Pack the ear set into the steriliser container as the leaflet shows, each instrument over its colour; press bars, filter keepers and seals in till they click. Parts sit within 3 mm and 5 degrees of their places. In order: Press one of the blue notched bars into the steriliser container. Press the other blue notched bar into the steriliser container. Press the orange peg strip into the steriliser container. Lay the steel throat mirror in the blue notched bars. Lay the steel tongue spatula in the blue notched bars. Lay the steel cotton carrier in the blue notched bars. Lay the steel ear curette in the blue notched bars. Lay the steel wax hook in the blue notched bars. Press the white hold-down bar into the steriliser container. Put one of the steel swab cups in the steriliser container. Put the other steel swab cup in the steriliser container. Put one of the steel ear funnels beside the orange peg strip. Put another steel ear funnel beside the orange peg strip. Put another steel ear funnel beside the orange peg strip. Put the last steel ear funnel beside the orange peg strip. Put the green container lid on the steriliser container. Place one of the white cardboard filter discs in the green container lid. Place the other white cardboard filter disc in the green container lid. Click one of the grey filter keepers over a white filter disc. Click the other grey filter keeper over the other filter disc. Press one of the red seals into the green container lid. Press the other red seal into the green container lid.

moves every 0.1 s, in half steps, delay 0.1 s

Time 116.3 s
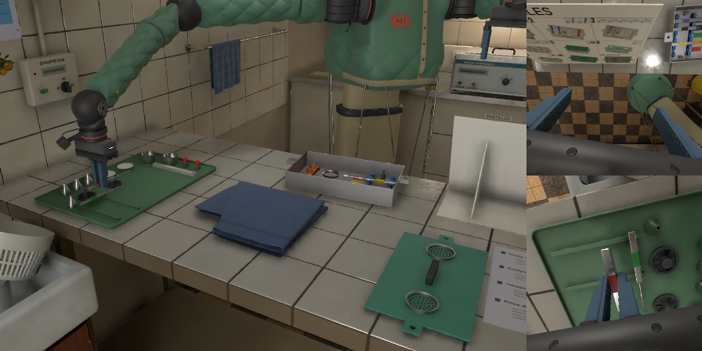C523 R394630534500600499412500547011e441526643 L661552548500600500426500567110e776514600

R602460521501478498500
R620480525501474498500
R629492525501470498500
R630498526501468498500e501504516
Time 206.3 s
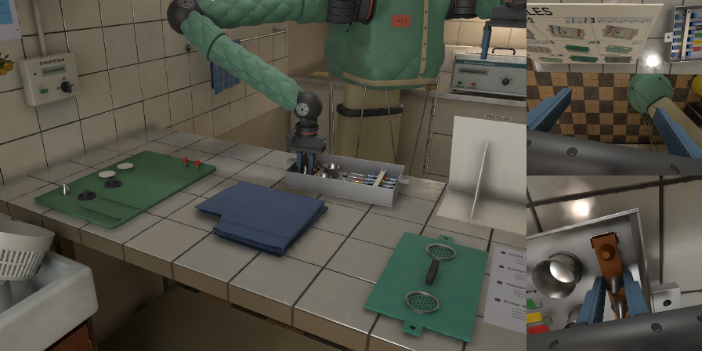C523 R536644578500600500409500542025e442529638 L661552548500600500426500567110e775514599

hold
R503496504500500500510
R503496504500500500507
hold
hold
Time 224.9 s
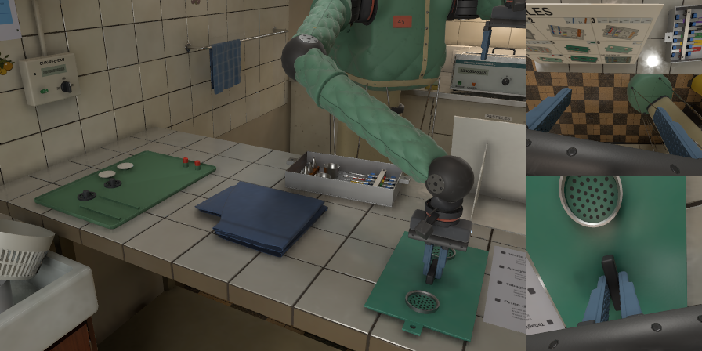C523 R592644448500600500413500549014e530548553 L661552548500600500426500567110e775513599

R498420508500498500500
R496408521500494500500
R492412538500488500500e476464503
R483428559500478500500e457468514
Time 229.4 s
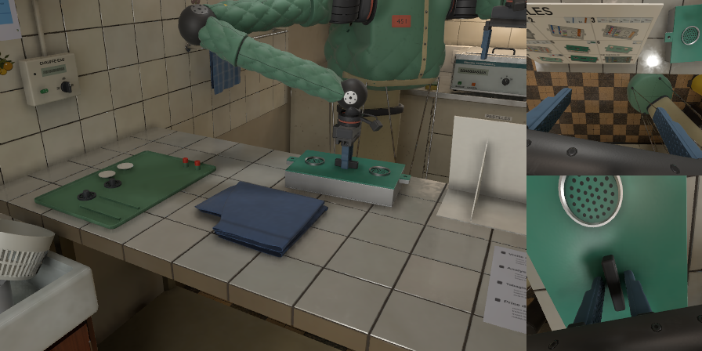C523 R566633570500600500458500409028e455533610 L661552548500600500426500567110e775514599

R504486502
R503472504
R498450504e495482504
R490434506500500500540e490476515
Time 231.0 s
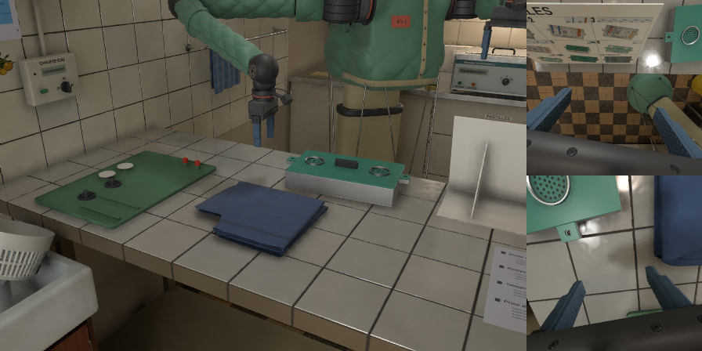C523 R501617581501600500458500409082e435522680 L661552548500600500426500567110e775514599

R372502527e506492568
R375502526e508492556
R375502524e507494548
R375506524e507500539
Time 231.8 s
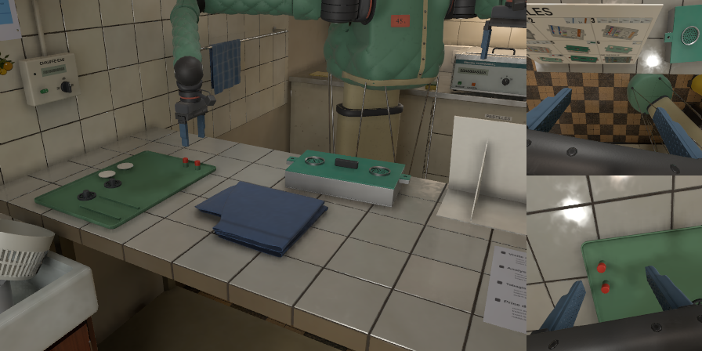C523 R445621591501600500458500409082e439519709 L661552548500600500426500567110e775514599

R377518525e499506497
R375518524e497508489
R375518524e496508482
R380520524e493510474
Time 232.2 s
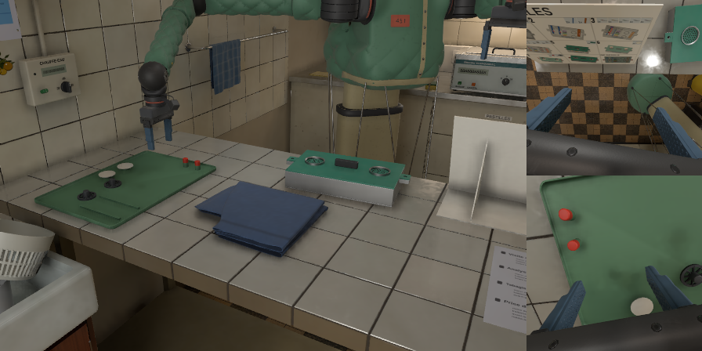C523 R418625596501600500458500409082e439520712 L661552548500600500426500567110e775514599

R387520523e492512471
R405516519e495514466
R427522516e493512465
R452528511e492510462
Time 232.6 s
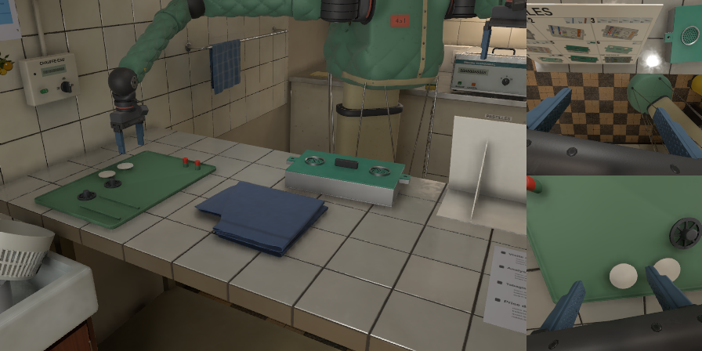C523 R394630600501600500458500409082e438522708 L661552548500600500426500567110e776514600

R475526505e493512465
R492518503e496510473
R501506503e497504480
Re497500483
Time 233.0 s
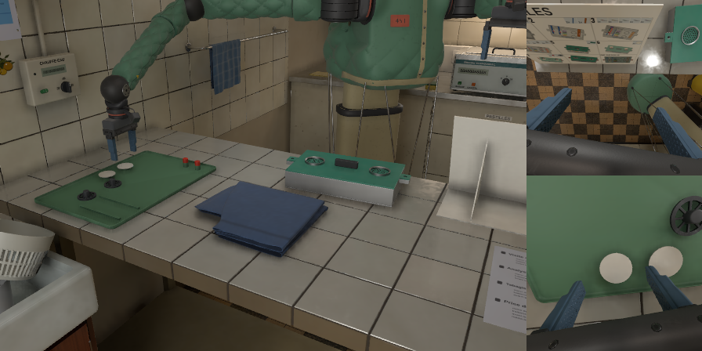C523 R389636601500600500458500409082e438524705 L661552548500600500426500567110e776514600

hold
hold
R500508500500500500480e497516483
R499518497e497518476
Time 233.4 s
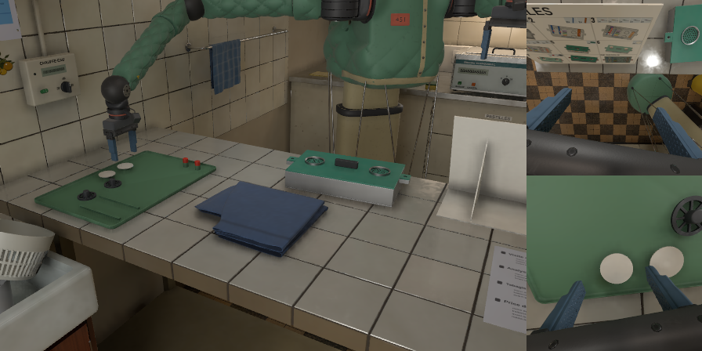C523 R389636601500600500458500409082e438524705 L661552548500600500426500567110e776513600

R501526498e495516470
R500528500e496506469
R501528503e495514470
R504514502
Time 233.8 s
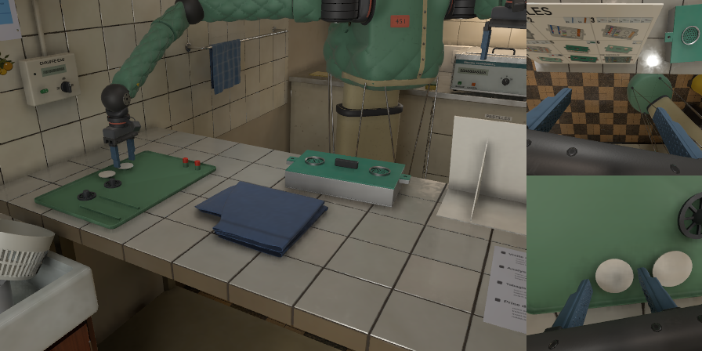C523 R389643600500600500458500409062e437527702 L661552548500600500426500567110e776514600

R502508505
hold
hold
hold
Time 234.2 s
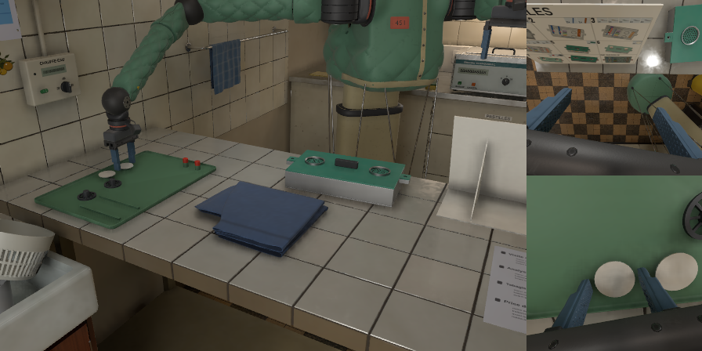C523 R389645601500600500458500409062e437527701 L661552548500600500426500567110e776515600

R502496501500500500460
R502496501500500500460
R504496502499500502460
R503496504499500502460
R503496504500500500490
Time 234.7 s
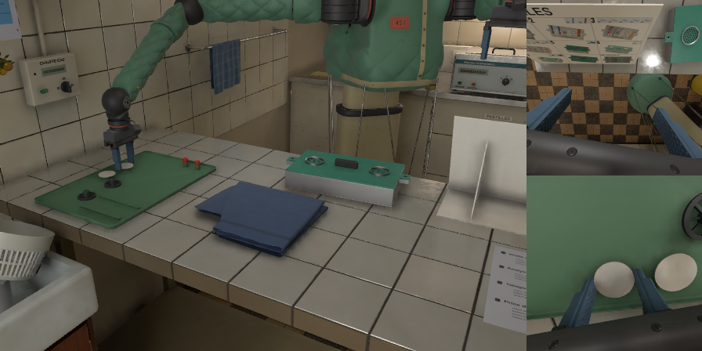C523 R389645600500600500458500409051e437527701 L661552548500600500426500567110e776515600

R501496503500500500490
R502496501500500500490
hold
hold
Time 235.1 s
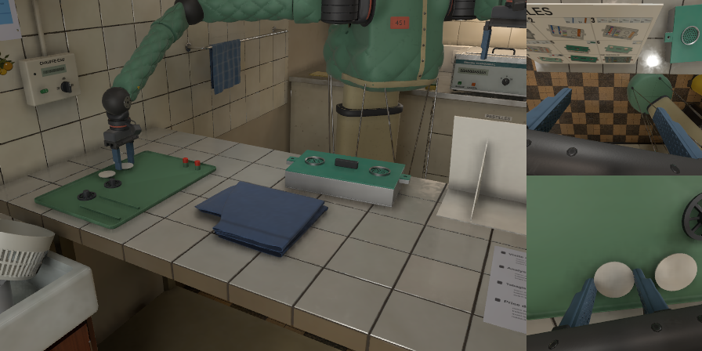C523 R389645600500600500458500409050e437527701 L661552548500600500426500567110e776515600

hold
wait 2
R503484504
R503470504
R503446504
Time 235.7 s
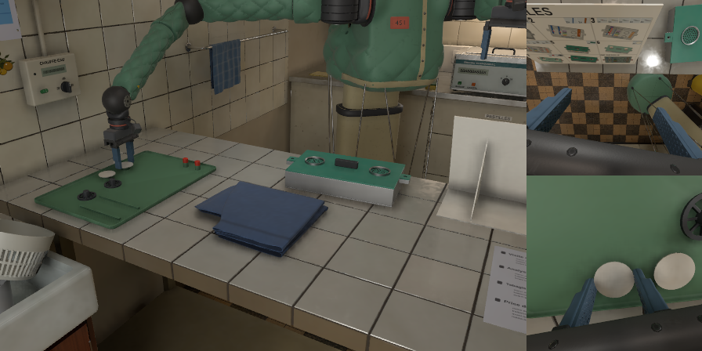C523 R389643601500600500458500409050e437527701 L661552548500600500426500567110e776515600

R503426504e501494512
R511414501e502492514
R523414498e502488514
R547422492e502486514
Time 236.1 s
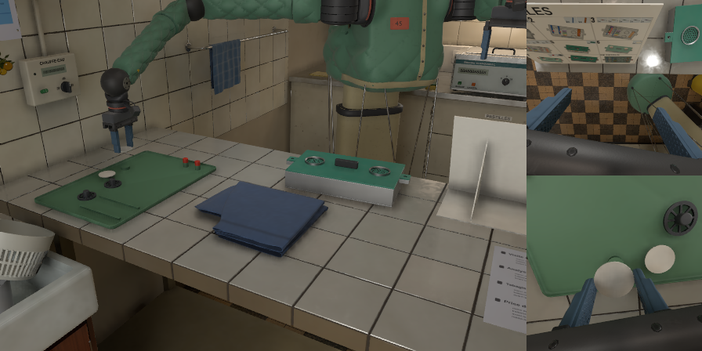C523 R390628600500600500458500409050e438524707 L661552548500600500426500567110e776515600

R572438487e503492513
R600462479
R623480475e499492497
R629492476e497498487
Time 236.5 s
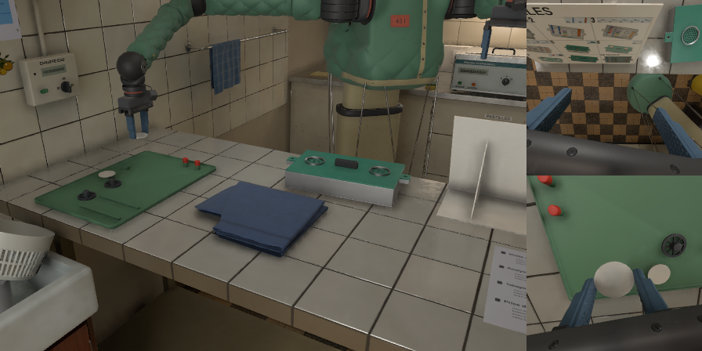C523 R408617597499600500458500409050e440521713 L661552548500600500426500567110e776514600

R632496475e495498479
R631498477e493500470
R632496475e491502464
R629498476e491506457
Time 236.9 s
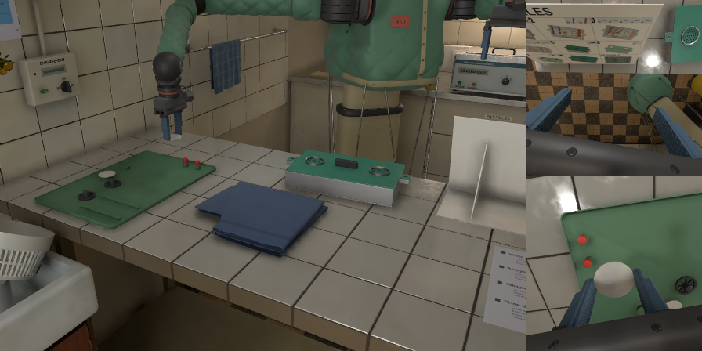C523 R436617591499600500458500409050e439520712 L661552548500600500426500567110e775514599

R632498475e489506447
R632498475e488506440
R632496475e488506431
R629498476e489508420
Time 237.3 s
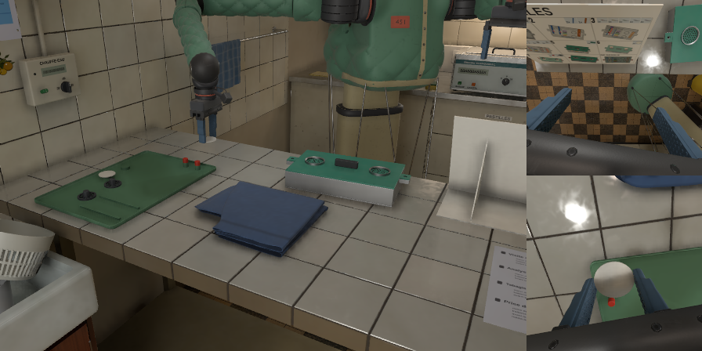C523 R464617585499600500458500409050e438520704 L661552548500600500426500567110e775514599

R633498476e489510411
R632500475e492510402
R630502474e494510394
R634502474e499512383
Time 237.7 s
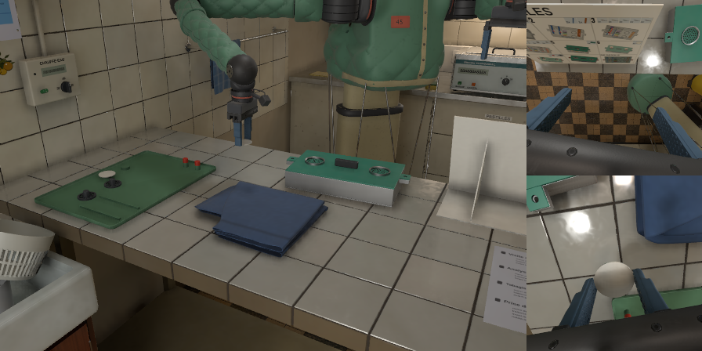C523 R492618579499600500458500409050e436522688 L661552548500600500426500567110e775514599

R631502477e505514377
R632504475
R627504475
R632504475
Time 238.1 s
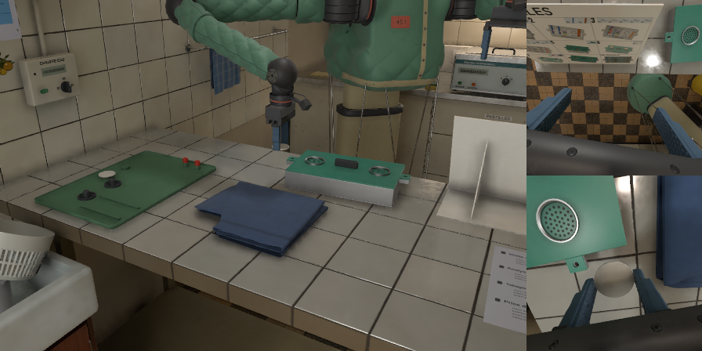C523 R520619573499600500458500409050e436524663 L661552548500600500426500567110e775514599

R633506476
R631508477
R629510476e557516349
R632510475e570512345
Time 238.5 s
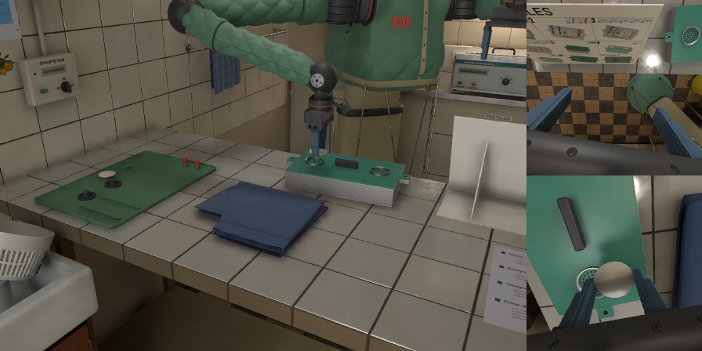C523 R548621568499600500458500409050e444527633 L661552548500600500426500567110e775514599

R631508477e577514353
R623508480
R611508480
R590506483
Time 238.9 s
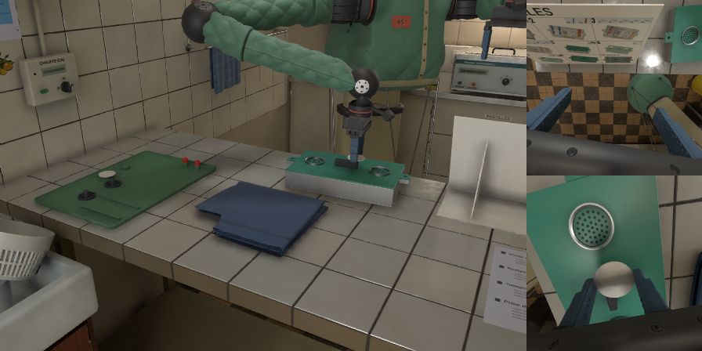C523 R575624562499600500458500409050e459531604 L661552548500600500426500567110e775514599

R568504490
R546502494e542508452
R528500498e527504469
R513498500e516500481
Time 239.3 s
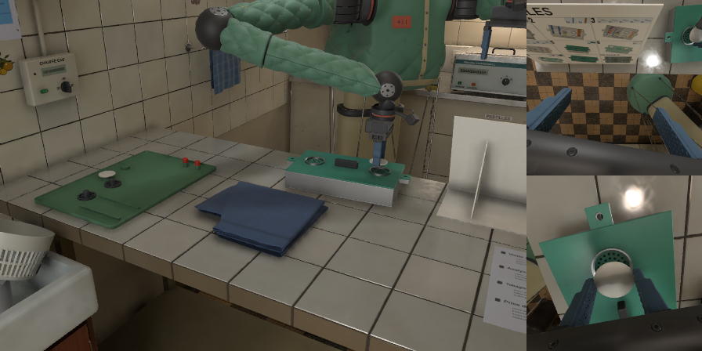C523 R588625559499600500458500409050e470534589 L661552548500600500426500567110e775514599

hold
hold
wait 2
R501504503
R502512505
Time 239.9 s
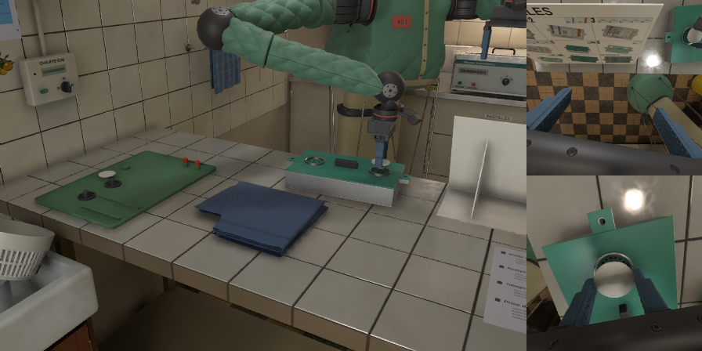C523 R589626559500600500458500409050e472533588 L661552548500600500426500567110e775514599

R502518505
R501520503
R502518501
R501512503
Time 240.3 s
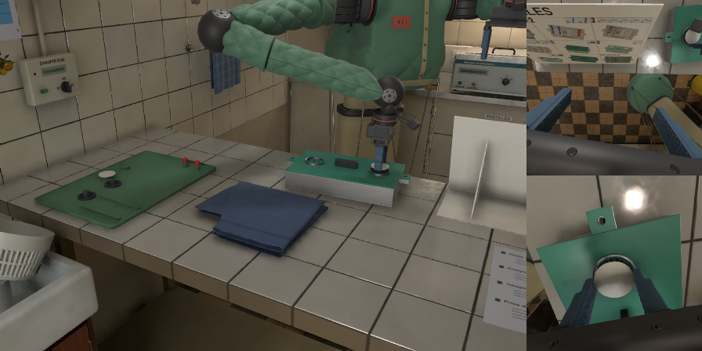C523 R589630559500600500458500409050e472535587 L661552548500600500426500567110e775514599

R501504503
hold
hold
hold
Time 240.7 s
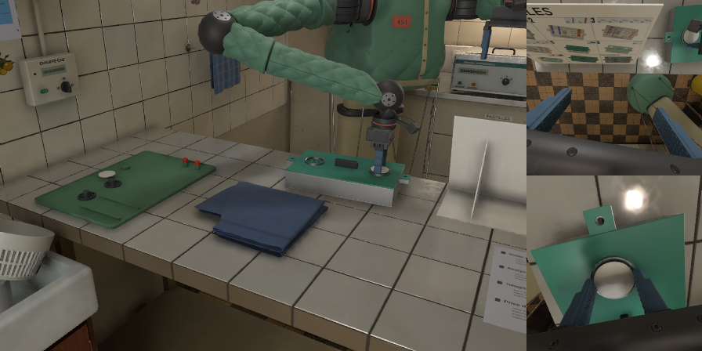C523 R589632559500600500458500409050e473536587 L661552548500600500426500567110e775514599

R501498503500500500510
R501498503500500500508
hold
hold
R503492504
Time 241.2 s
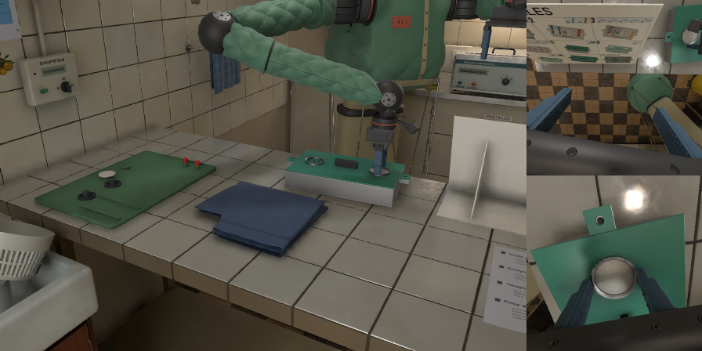C523 R589632559500600500458500409059e473536587 L661552548500600500426500567110e775514599

R503480504
R499462502
R492440503
R470436507500500500524
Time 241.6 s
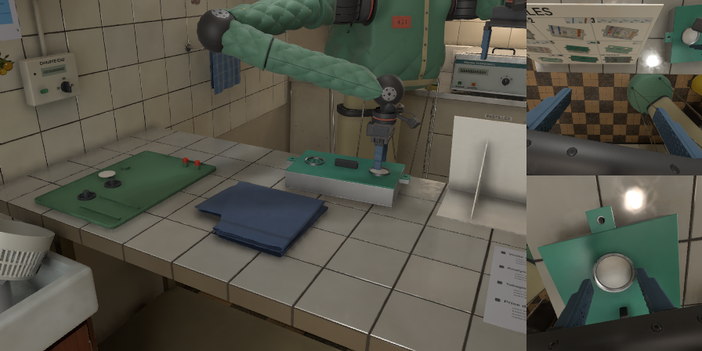C523 R588626559500600500458500409058e472535588 L661552548500600500426500567110e775514599

R438448511e453472552
R408468514e435474579
R386484516
R372494518
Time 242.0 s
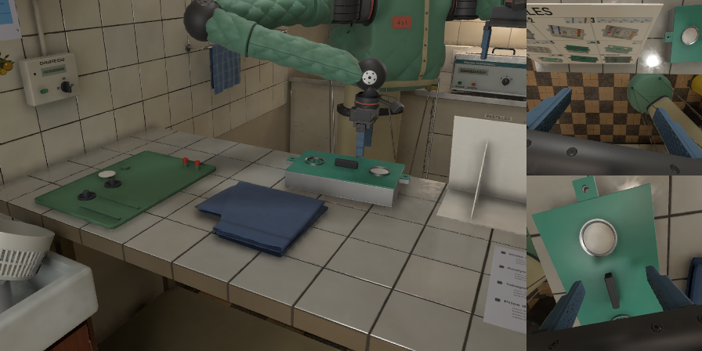C523 R573617561500600500458500409082e461529601 L661552548500600500426500567110e775514599

R374498519
R375498517
R373498516
R372496518
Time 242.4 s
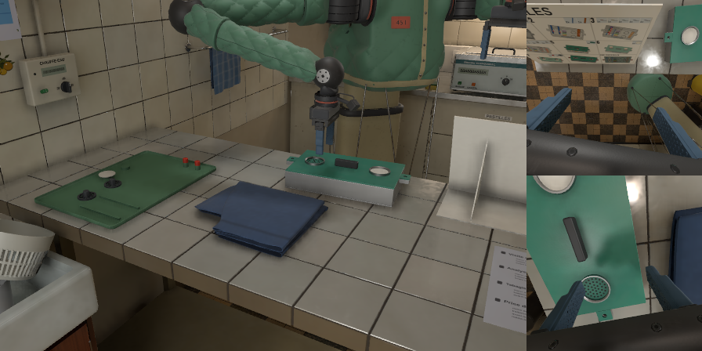C523 R545617564500600500458500409082e445527629 L661552548500600500426500567110e775514599

R375496517
R375498517
R373498516e484494597
R372498518e489498591
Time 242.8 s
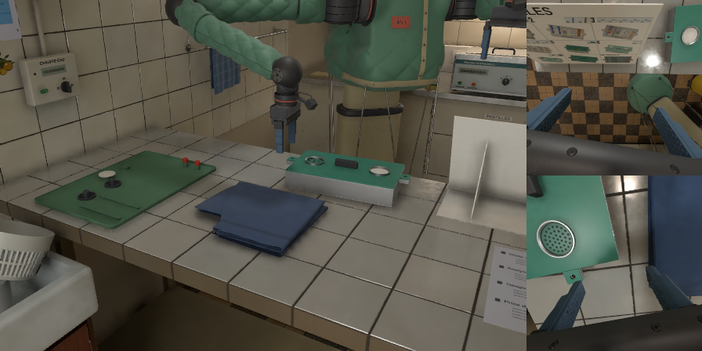C523 R517617568500600500458500409082e437524656 L661552548500600500426500567110e775514599

R374498519e493496584
R374498519e497496572
R372500518e499496564
R376502518e500498552
